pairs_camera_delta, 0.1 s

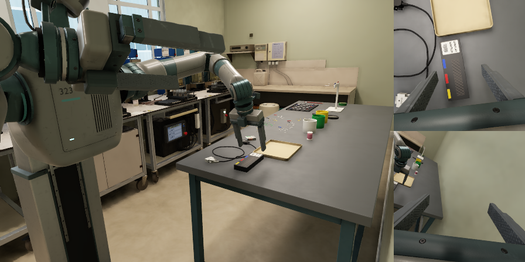R -10 -103 407, 84 -6 54, 51 -23 -83, 128. L 232 61 1089, 26 83 49, 78 12 -62, 95. Camera 465, -5 -96 -28

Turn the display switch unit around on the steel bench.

R: position x=+0 y=+0 z=+0 rotation rx=+0.0 ry=+0.0 rz=-0.1 | L: position x=-4 y=+6 z=+2 rotation rx=-0.1 ry=-1.3 rz=+0.7
